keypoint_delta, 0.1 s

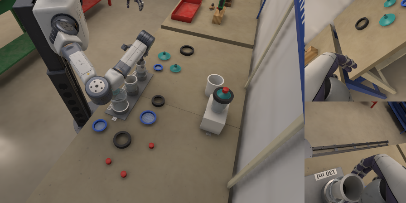R -70 703 851, 4 100 -5, -29 6 96, 49, tips 15 13 124, 24 77 125, 6 76 125, -10 41 61, -21 40 55. L -133 639 1391, 0 100 0, -92 0 39, 88, tips 15 5 124, 24 -98 126, 6 -98 125, -10 -40 66, -22 -39 59. Base. Camera 1731, 0 78 63, 100 1 0

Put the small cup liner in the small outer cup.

R499521501495501515505499485t500505500i499498500m500498500r500500500l500500500 L500500500504500499496500502t500500500i500501500m500500500r500500500l500499500 B500500500
